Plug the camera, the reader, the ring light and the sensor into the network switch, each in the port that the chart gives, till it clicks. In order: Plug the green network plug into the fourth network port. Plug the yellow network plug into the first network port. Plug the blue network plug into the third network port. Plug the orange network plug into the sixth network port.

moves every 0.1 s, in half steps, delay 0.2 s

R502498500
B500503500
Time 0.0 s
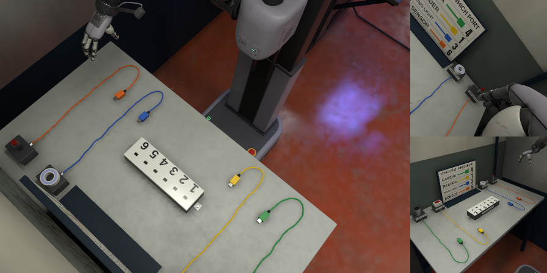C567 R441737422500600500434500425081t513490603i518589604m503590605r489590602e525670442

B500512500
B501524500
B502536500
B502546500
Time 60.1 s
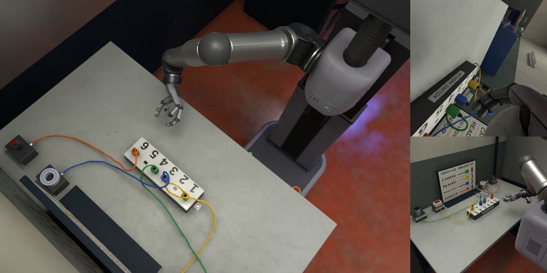C567 R484790389441543432575498434038t512514604i520564605m505564605r492534555e522710403

done
